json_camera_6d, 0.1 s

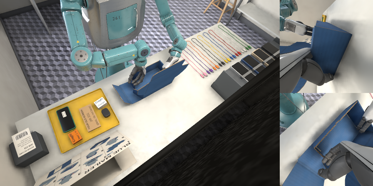R -45 -64 963, -57 75 33, 62 13 77, 20, tips 15 28 125, 21 61 124, 4 65 125. L 186 -95 1070, 17 89 42, 79 -37 48, 5, tips 15 -35 124, 21 -54 125, 5 -56 126. Base. Camera 890, 6 -49 -87
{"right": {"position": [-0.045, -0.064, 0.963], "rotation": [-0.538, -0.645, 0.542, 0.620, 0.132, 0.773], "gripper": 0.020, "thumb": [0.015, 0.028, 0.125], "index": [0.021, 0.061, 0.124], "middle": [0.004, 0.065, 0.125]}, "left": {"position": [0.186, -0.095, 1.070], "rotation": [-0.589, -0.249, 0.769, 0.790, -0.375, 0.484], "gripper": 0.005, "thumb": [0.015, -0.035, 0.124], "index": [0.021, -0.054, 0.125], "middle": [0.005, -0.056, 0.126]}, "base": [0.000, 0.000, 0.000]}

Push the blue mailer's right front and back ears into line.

{"right": {"position": [-0.046, -0.065, 0.958], "rotation": [-0.543, -0.645, 0.538, 0.629, 0.113, 0.770], "gripper": 0.044, "thumb": [0.015, 0.024, 0.125], "index": [0.024, 0.098, 0.124], "middle": [0.004, 0.069, 0.125]}, "left": {"position": [0.186, -0.093, 1.071], "rotation": [-0.579, -0.231, 0.782, 0.797, -0.364, 0.483], "gripper": 0.000, "thumb": [0.013, -0.051, 0.118], "index": [0.021, -0.047, 0.122], "middle": [0.005, -0.050, 0.124]}, "base": [0.000, 0.000, 0.000]}
